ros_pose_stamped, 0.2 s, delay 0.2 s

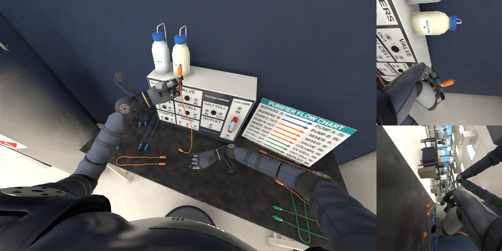R 405 43 86, 21 75 -62, -80 50 33, 21, tips 16 22 107, 17 72 107, 6 44 74, -10 40 66, -22 39 60. L 512 109 523, 5 -87 50, -91 16 38, 0, tips 18 -37 106, 19 -53 108, 6 -45 65, -10 -43 57, -22 -41 52. Base. Head 11 52. Camera 124 14 763, 61 12 -78, 19 -98 0
right_pose: {position: {x: 0.4051, y: 0.0430, z: 0.0864}, orientation: {x: -0.375, y: 0.819, z: 0.332, w: 0.279}}
right_gripper: {position: 0.0207}
right_thumb: {thumb_x: 0.0164, thumb_y: 0.0220, thumb_z: 0.1068}
right_index: {index_x: 0.0169, index_y: 0.0717, index_z: 0.1071}
right_middle: {middle_x: 0.0062, middle_y: 0.0437, middle_z: 0.0742}
right_ring: {ring_x: -0.0098, ring_y: 0.0401, ring_z: 0.0661}
right_little: {little_x: -0.0216, little_y: 0.0391, little_z: 0.0599}
left_pose: {position: {x: 0.5122, y: 0.1094, z: 0.5233}, orientation: {x: 0.432, y: -0.254, z: 0.482, w: 0.719}}
left_gripper: {position: 0.0000}
left_thumb: {thumb_x: 0.0176, thumb_y: -0.0373, thumb_z: 0.1064}
left_index: {index_x: 0.0193, index_y: -0.0528, index_z: 0.1083}
left_middle: {middle_x: 0.0065, middle_y: -0.0449, middle_z: 0.0650}
left_ring: {ring_x: -0.0098, ring_y: -0.0428, ring_z: 0.0575}
left_little: {little_x: -0.0215, little_y: -0.0411, little_z: 0.0521}
base: {forward: 0.0000, left: 0.0000, turn_left: 0.000}
head: {pan: 0.191, tilt: 0.900}

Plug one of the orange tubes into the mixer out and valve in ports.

right_gripper: {position: 0.0206}
right_thumb: {thumb_x: 0.0164, thumb_y: 0.0221, thumb_z: 0.1065}
right_index: {index_x: 0.0169, index_y: 0.0718, index_z: 0.1071}
right_middle: {middle_x: 0.0062, middle_y: 0.0437, middle_z: 0.0735}
right_ring: {ring_x: -0.0099, ring_y: 0.0396, ring_z: 0.0658}
right_little: {little_x: -0.0212, little_y: 0.0393, little_z: 0.0591}
left_pose: {position: {x: 0.5124, y: 0.1095, z: 0.5197}, orientation: {x: 0.432, y: -0.254, z: 0.482, w: 0.719}}
left_thumb: {thumb_x: 0.0178, thumb_y: -0.0420, thumb_z: 0.1038}
left_index: {index_x: 0.0200, index_y: -0.0481, index_z: 0.1055}
left_middle: {middle_x: 0.0065, middle_y: -0.0449, middle_z: 0.0646}
left_ring: {ring_x: -0.0099, ring_y: -0.0429, ring_z: 0.0575}
left_little: {little_x: -0.0212, little_y: -0.0416, little_z: 0.0513}
